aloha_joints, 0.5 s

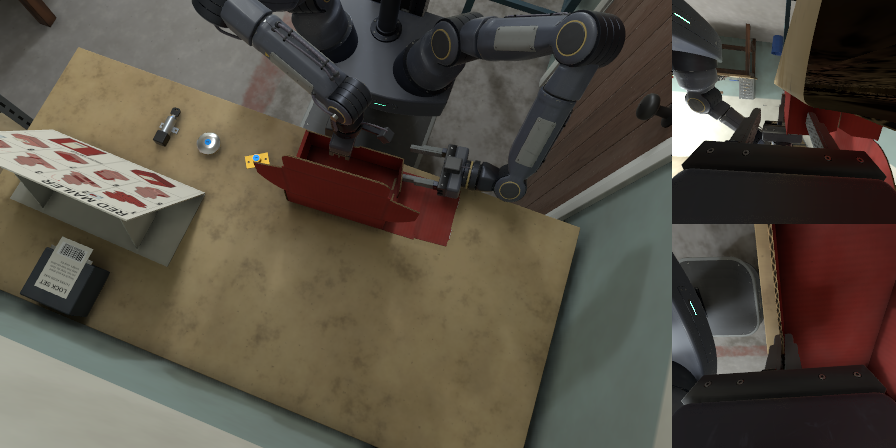R joints -6 48 52 93 -49 80 -21, 403 39 34, 0 0 -100, 100 7 0, 3. L joints 45 28 15 110 44 79 39, 384 198 44, 7 -98 -21, 100 7 0, 66. Torso joints 342. Base. Camera 836 176 1049, -24 -9 -97, -36 93 1
[0.782, 0.488, 0.256, 1.919, 0.775, 1.378, 0.688, 0.60, -0.101, 0.845, 0.913, 1.618, -0.863, 1.397, -0.365, 0.03, 0.342, 0.000, 0.000, 0.000]

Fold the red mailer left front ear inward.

[0.700, 0.504, 0.297, 1.974, 0.847, 1.253, 0.687, 0.54, -0.100, 0.849, 0.912, 1.624, -0.867, 1.392, -0.370, 0.00, 0.342, 0.000, 0.000, 0.000]
